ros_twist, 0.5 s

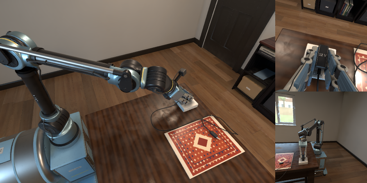R 947 -320 58, 70 0 -71, 0 -100 0, 22. Camera 561 -673 599, 25 65 -72, 92 -38 -3

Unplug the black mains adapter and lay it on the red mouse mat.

twist: {linear: {x: 0.000, y: 0.000, z: 0.008}, angular: {x: 0.01, y: -0.01, z: -0.01}}
gripper: {position: 0.000}
